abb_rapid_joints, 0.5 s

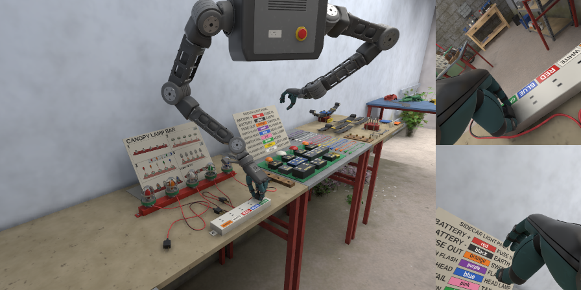R joints -35 82 -37 135 -71 -55 122, 318 -273 326, 57 10 -82, 80 15 58, 42, tips 15 18 124, 24 75 126, 6 75 125, -10 40 66. L joints 31 24 -140 95 38 -22 -53, -109 103 44, -1 -10 -100, 91 40 -5, 11, tips 14 -28 123, 15 -66 125, 6 -43 67, -10 -40 61. Torso joints 670. Base. Camera -951 530 588, 90 -28 -32, -31 -95 -2
T_ROB_R: MoveAbsJ [-35.4,82.0,-36.6,134.5,-70.8,-55.1,122.3], vmax, fine, tool0;
T_ROB_R: g_MoveTo 42.1;
T_ROB_R: Set_thumb [15.1,18.0,124.5];
T_ROB_R: Set_index [23.5,75.1,125.8];
T_ROB_R: Set_middle [6.4,75.1,124.8];
T_ROB_R: Set_ring [-9.8,40.1,65.9];
T_ROB_L: MoveAbsJ [31.4,23.6,-139.9,95.5,37.9,-21.9,-52.6], vmax, fine, tool0;
T_ROB_L: g_MoveTo 11.1;
T_ROB_L: Set_thumb [13.5,-28.5,123.3];
T_ROB_L: Set_index [15.2,-65.7,124.8];
T_ROB_L: Set_middle [6.5,-43.3,66.9];
T_ROB_L: Set_ring [-10.1,-40.1,60.5];
Set_torso [669.8];
Set_base [0.0,0.0,0.0];

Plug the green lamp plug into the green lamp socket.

T_ROB_R: MoveAbsJ [-35.4,82.2,-36.7,134.6,-70.8,-55.3,122.3], vmax, fine, tool0;
T_ROB_R: g_MoveTo 41.6;
T_ROB_R: Set_thumb [14.9,17.7,124.5];
T_ROB_R: Set_ring [-9.9,40.3,65.7];
T_ROB_L: MoveAbsJ [31.1,23.1,-140.0,94.7,38.2,-21.8,-52.7], vmax, fine, tool0;
T_ROB_L: g_MoveTo 27.9;
T_ROB_L: Set_thumb [14.9,-17.3,124.3];
T_ROB_L: Set_index [14.9,-76.9,125.3];
T_ROB_L: Set_middle [5.9,-43.9,75.1];
T_ROB_L: Set_ring [-10.1,-40.4,66.3];
Set_base [0.0,-0.1,0.0];
